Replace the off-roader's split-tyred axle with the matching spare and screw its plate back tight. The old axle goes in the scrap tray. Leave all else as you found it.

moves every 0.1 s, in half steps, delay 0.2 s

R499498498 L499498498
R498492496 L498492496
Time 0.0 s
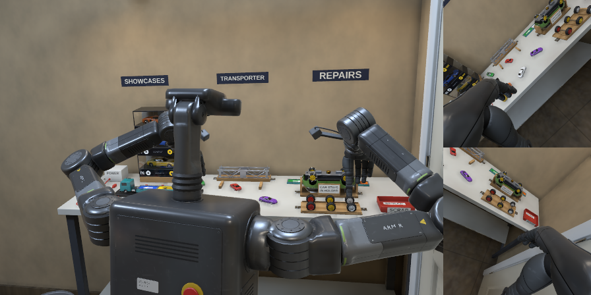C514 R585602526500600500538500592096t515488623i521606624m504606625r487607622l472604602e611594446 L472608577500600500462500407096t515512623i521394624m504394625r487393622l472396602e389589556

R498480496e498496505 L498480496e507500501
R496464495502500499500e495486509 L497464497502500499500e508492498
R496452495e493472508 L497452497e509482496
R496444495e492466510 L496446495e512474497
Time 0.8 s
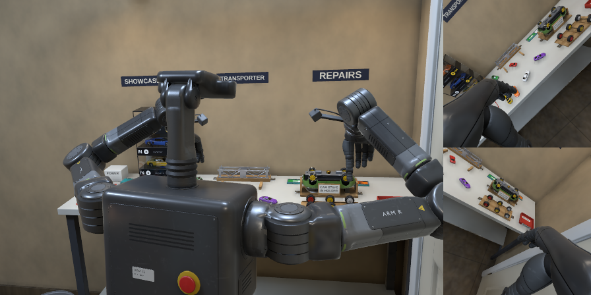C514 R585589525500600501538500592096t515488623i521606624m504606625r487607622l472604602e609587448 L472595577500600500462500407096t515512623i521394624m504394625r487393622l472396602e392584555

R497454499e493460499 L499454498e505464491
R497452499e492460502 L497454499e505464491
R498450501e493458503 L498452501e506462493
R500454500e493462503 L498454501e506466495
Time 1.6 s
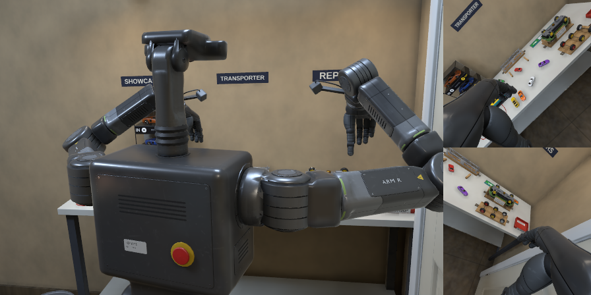C514 R585572526500600500538500592096t515488623i521606624m504606625r487607622l472604602e606572449 L472578577500600500462500407096t515512623i521394624m504394625r487393622l472396602e394571552

R498470501e495474503 L498472501e506480495
R500484500e495488504 L497486499498500501500e510496498
Re497498503
R499498498498500501500
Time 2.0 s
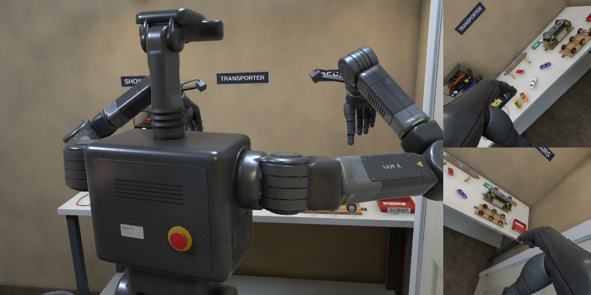C514 R585565526500600500538500592096t515488623i521606624m504606625r487607622l472604602e605566450 L472572577500600500462500407096t515512623i521394624m504394625r487393622l472396602e396566552

hold
L499494498
R497496497
hold
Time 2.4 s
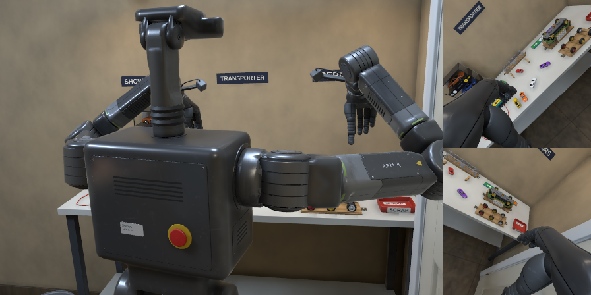C514 R585565526499600499538501592096t515488623i521606624m504606625r487607622l472604602e605566450 L472572577500600499462499407096t515512623i521394624m504394625r487393622l472396602e397566552

R501502497499496498500
R505514497495490498500
R513528494488480499500e505498478
R521542493485470500500e508492461
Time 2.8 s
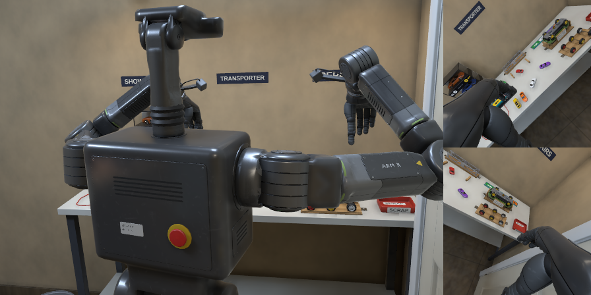C514 R585566526500600499537501593096t515488623i521606624m504606625r487607622l472604602e605566450 L472572577500600499462499407096t515512623i521394624m504394625r487393622l472396602e397566552

R532552488485464500500e509490452
R541564483486460502500e508492446
R549572477487458506500e506494442
R557576471493458508500e505492429
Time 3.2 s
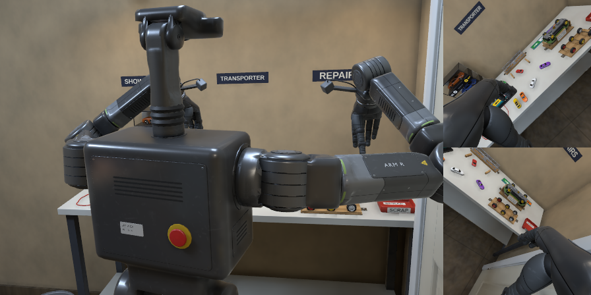C514 R590575524501599489517511598096t515488623i521606624m504606625r487607622l472604602e606565444 L472572577500600499462499407096t515512623i521394624m504394625r487393622l472396602e397566552

R566576465500462509500e502490428
R572574460506468508500e499494426
R577570456510474508500e496494429
R578564453515482504500e494494434
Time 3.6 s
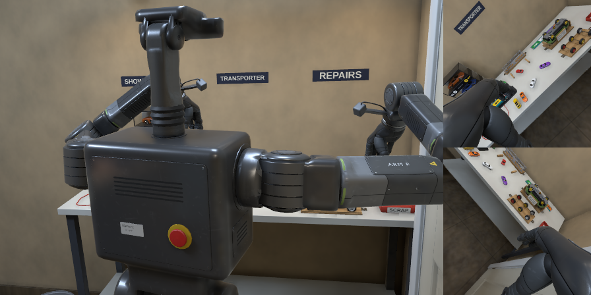C514 R604593518499599485486514598096t515488623i521606624m504606625r487607622l472604602e607564427 L472572577500600499462499407096t515512623i521394624m504394625r487393622l472396602e397566552

R576556454516490501500e493492437
R568546456516494497500
R557534461514496496500
R498498501500498500500
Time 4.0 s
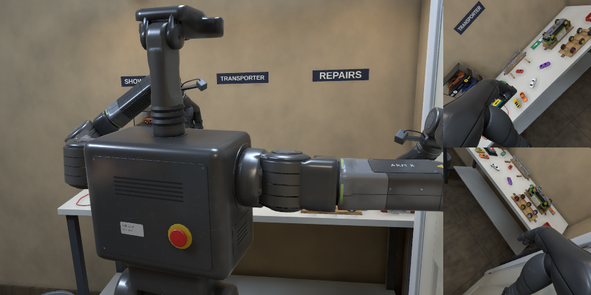C514 R617604511498600494477506597096t515488623i521606624m504606625r487607622l472604602e606563418 L472572577500600499462499407096t515512623i521394624m504394625r487393622l472396602e397566552

hold
R497498499
hold
hold
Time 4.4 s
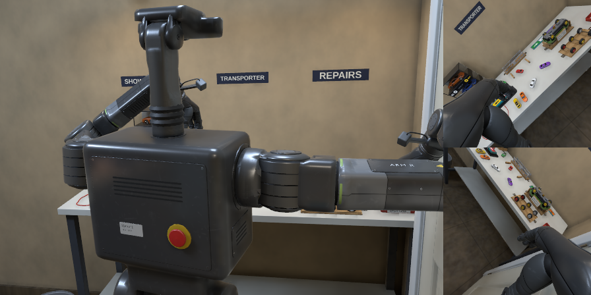C514 R617603511498600494476506597096t515488623i521606624m504606625r487607622l472604602e606562417 L472572577500600499462499407096t515512623i521394624m504394625r487393622l472396602e397566552

B501501501
B509505504
L498500501 B523512510
B536519516
B544524519
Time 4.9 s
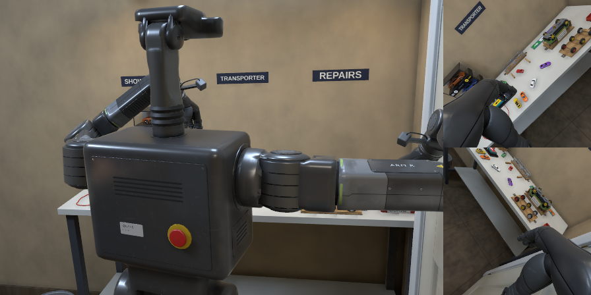C514 R617603513498600494476505597096t515488623i521606624m504606625r487607622l472604602e606562424 L471571578500600500463500407096t515512623i521394624m504394625r487393622l472396602e395566555

B546525520
B541523518
B532517514
B517509508
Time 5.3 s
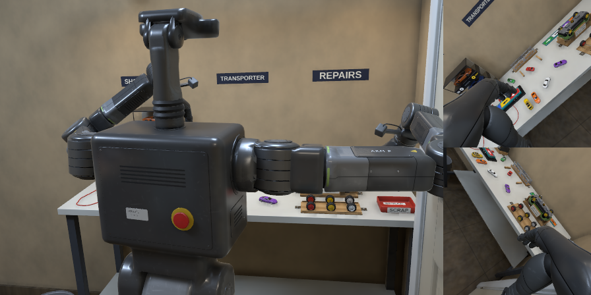C514 R610604541498600493471506595096t515488623i521606624m504606625r487607622l472604602e605562447 L462573600500600499468499405096t515512623i521394624m504394625r487393622l472396602e388567568

B506502503
B506500503
B516500507
B527501513
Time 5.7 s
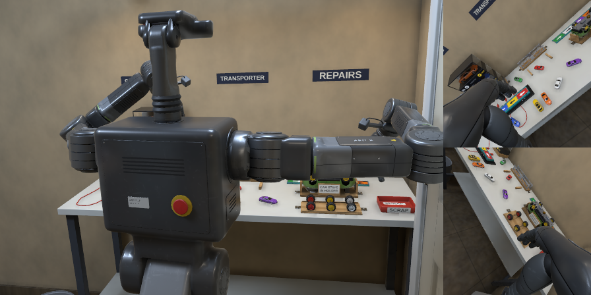C514 R607603554499600494468506595096t515488623i521606624m504606625r487607622l472604602e604562460 L457572608500600500470500405096t515512623i521394624m504394625r487393622l472396602e384566577

B537502516
B544504519
B550504522
B554504524
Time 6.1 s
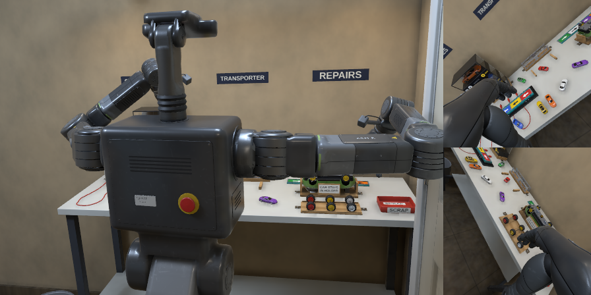C514 R607604573499600494464505593096t515488623i521606624m504606625r487607622l472604602e609563483 L455572620500600499474499403096t515512623i521394624m504394625r487393622l472396602e383567587

B558504525
B559504526
B560504527
B560505527
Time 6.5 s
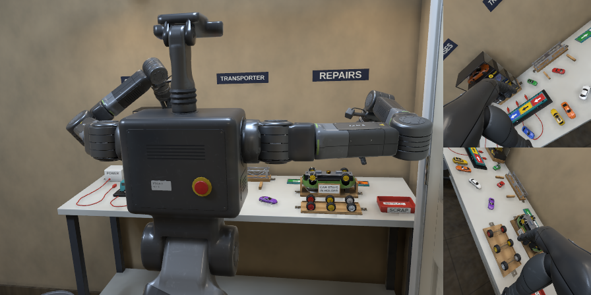C514 R605603601499600494459505591096t515488623i521606624m504606625r487607622l472604602e612562507 L451572639500600500480500402096t515512623i521394624m504394625r487393622l472396602e381566600

B556505525
B553504524
B547503521
B541503518
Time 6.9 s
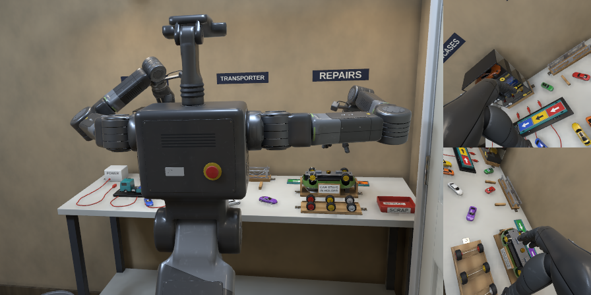C514 R601604638500600493451506587096t515488623i521606624m504606625r487607622l472604602e615562544 L444572664500600499488499401096t515512623i521394624m504394625r487393622l472396602e377566618

B533502515
B526501512
B516501507
B507501503
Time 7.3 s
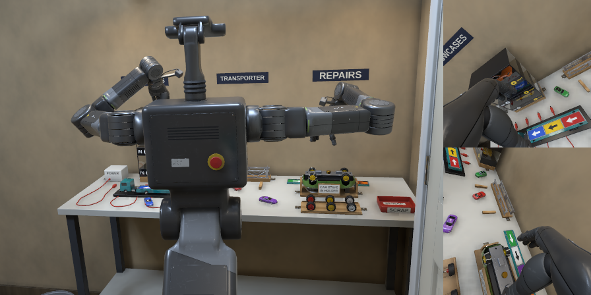C514 R595604665500600493446506584096t515488623i521606624m504606625r487607622l472604602e615562574 L437572681500600499494499400096t515512623i521394624m504394625r487393622l472396602e373566632

hold
hold
hold
hold
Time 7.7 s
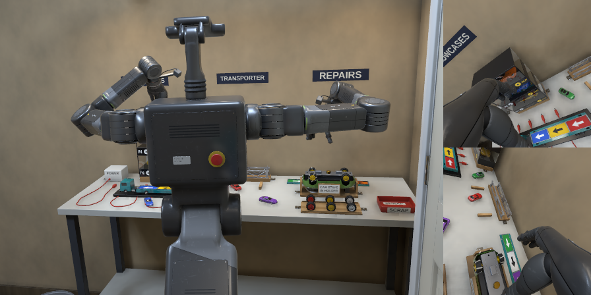C514 R594603669500600493445506583096t515488623i521606624m504606625r487607622l472604602e615562576 L435572683500600499495499400096t515512623i521394624m504394625r487393622l472396602e373566633

hold
hold
hold
hold
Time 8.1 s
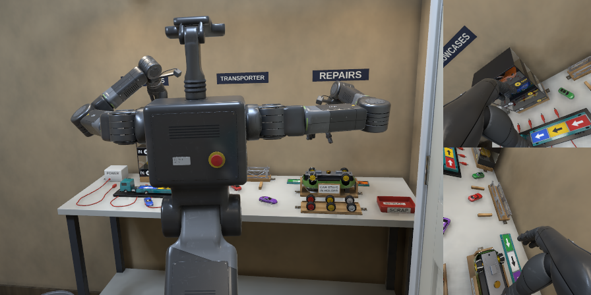C514 R594604669500600493445506584096t515488623i521606624m504606625r487607622l472604602e615562577 L436572683500600499495499400096t515512623i521394624m504394625r487393622l472396602e373566633

E499501
E486509
E459524
E425544
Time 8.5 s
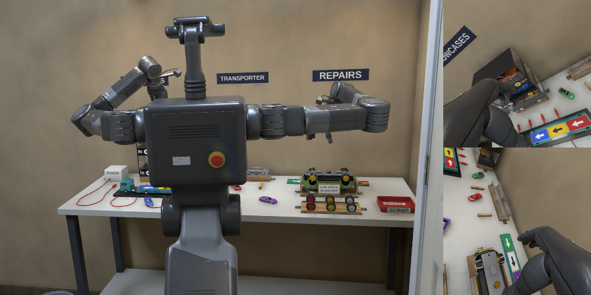C514 R594604669500600493445506584096t515488623i521606624m504606625r487607622l472604602e615562577 L436572683500600499495499400096t515512623i521394624m504394625r487393622l472396602e373566633

E393563
E371576
E360583
E363581
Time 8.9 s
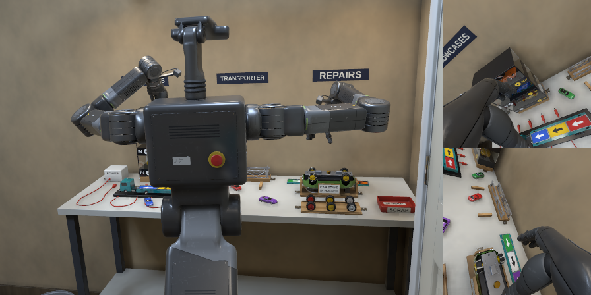C514 R594604669500600493445506584096t515488623i521606624m504606625r487607622l472604602e615562577 L435572683500600499495499400096t515512623i521394624m504394625r487393622l472396602e373566633

E380571
E409554
E445533
hold
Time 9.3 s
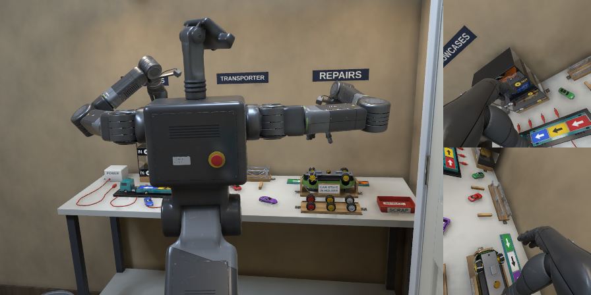C514 R594604669500600493445506584096t515488623i521606624m504606625r487607622l472604602e615562577 L436572683500600499495499400096t515512623i521394624m504394625r487393622l472396602e373566633

hold
hold
hold
hold
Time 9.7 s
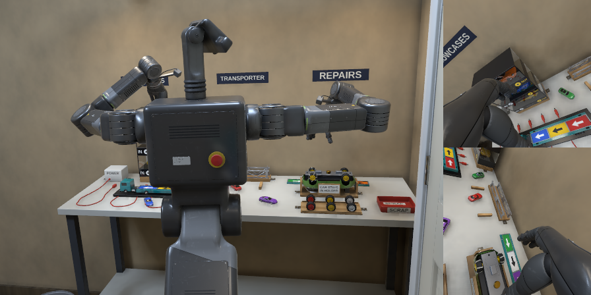C514 R594604669500600493445506584096t515488623i521606624m504606625r487607622l472604602e615562577 L435572683500600499495499400096t515512623i521394624m504394625r487393622l472396602e373566633

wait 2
Rr500499500
Ri501500500m501500500r500480501l501492504
Ri502500500m502500500r501448487l503463506
Ri502500500r502438457l507439486
Rr502459447l506447460
Rl504474456
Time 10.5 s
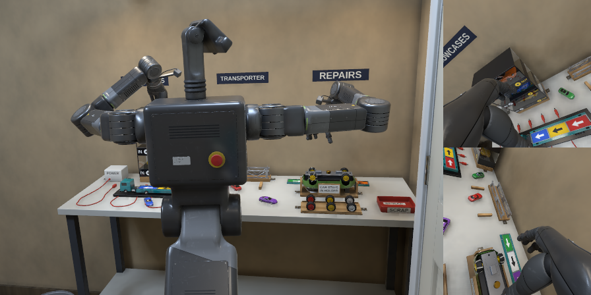C514 R594604669500600493445506584096t515488623i522605624m505606625r488581621l473591608e615562577 L435572683500600499495499400096t515512623i521394624m504394625r487393622l472396602e373566633

Rr501499488l500497474
Rr500500498l500500492
R498498499500502500500t500502501i501494501m500497500r500500497l501501495
R501506498500516500500t500508501i501489501m500492500
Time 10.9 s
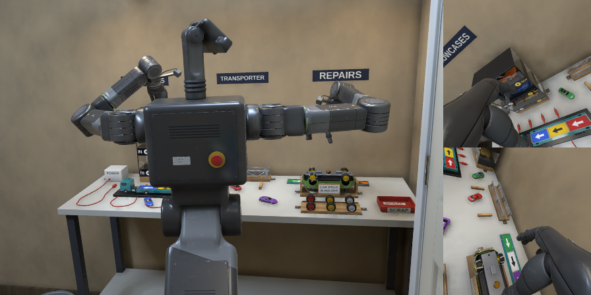C514 R594604669500600493445506584096t515488623i523606624m506606625r490540569l478538565e615562577 L436572683500600499495499400096t515512623i521394624m504394625r487393622l472396602e373566633

R505516498501530498500t500511501i500486501m500488500
R508522497503538499500t500512501i500488500m500488500l500500499
R508522497503540499500t500512500i500489500m500488500
R507522499503540499500t500512500i500489500m500488500
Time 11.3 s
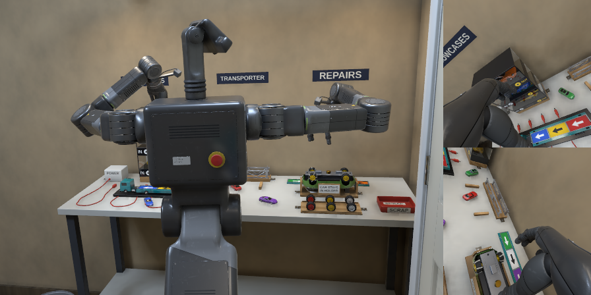C514 R595605669500600493454506588086t515495624i524594626m506598625r490540567l479539560e615562575 L435572683500600499495499400096t515512623i521394624m504394625r487393622l472396602e373566633

R507522499501540498500t500512500i500488500m501488500
R507520499501540498500t500512500i500488500m501488500
R507520499501540498500t500511500i500488500m500488500
R507522499501540498500t500509500i500494500m500488500
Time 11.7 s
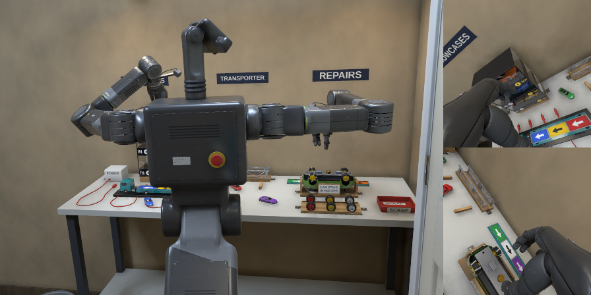C514 R597610669499600495480505598056t515510624i524579626m506583625r490540566l479539560e616562571 L436572683500600499495499400096t515512623i521394624m504394625r487393622l472396602e373566633

R507522499502540496500t500509500i500494500m500495500
R509522500504540497500t500503500m500495500
R507522499503540499500t500504500m500497500
R507522499503540499500t500502499i500498499m500498499
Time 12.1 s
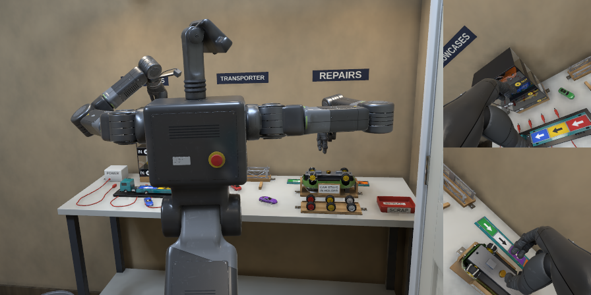C514 R599615669499600496507504600032t515522625i524569626m506569625r490540566l479539560e616563570 L435572683500600499495499400096t515512623i521394624m504394625r487393622l472396602e373566633

R507520499501540498500t500509498i499496499m500496499r500501498l500500499
R507522499501540498500t500501500i500499500m500499500r500500499l501500500
R507522499501540498500t500505499i500498499m500497499r500500499l500500499
R507522499501540498500t500498501i500502501m500501501r500500501l500500501
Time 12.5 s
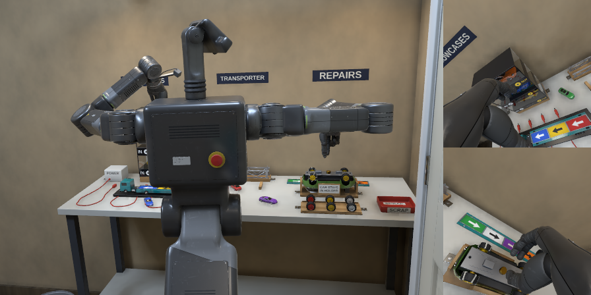C514 R601620669499600498537502593020t515529623i523564625m506565625r490540565l479539559e616564572 L435572683500600499495499400096t515512623i521394624m504394625r487393622l472396602e373566633

R507522499501540498500
R507522499501540498500i500502501
R507522499501540498500
R509522500501540498500
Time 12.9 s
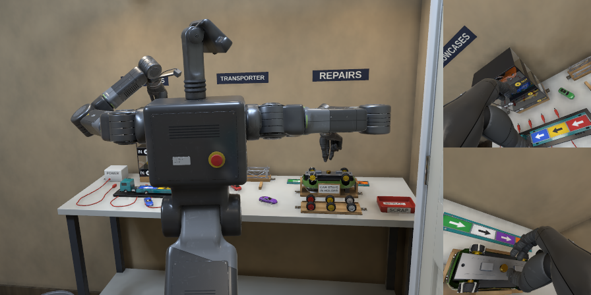C514 R603625669499600499558502581022t515528624i523565626m506565625r490540566l478539560e615565575 L435572683500600499495499400096t515512623i521394624m504394625r487393622l472396602e373566633

R507520499503538499500e494508526
R503512499501526498500e496504518
R501502498e498500508
Re500500500
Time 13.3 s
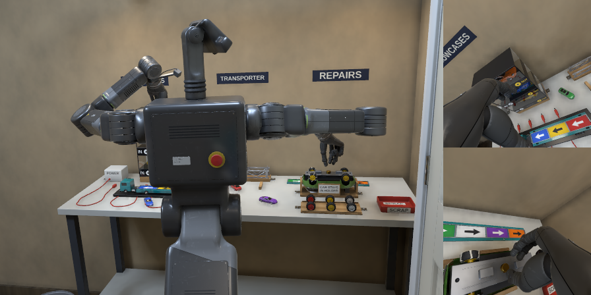C514 R605630669500600500579500561023t515528624i523565626m506566626r490540566l478539560e614568581 L435572683500600499495499400096t515512623i521394624m504394625r487393622l472396602e373566633

hold
hold
hold
hold
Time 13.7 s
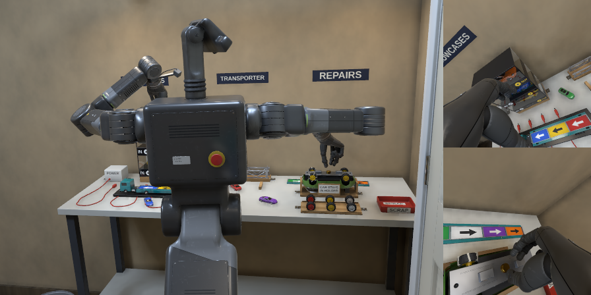C514 R605630669500600500581500559023t515528624i523565626m506566626r490540566l478539560e614568581 L435572683500600499495499400096t515512623i521394624m504394625r487393622l472396602e373566633

hold
R496494500
hold
R496494498
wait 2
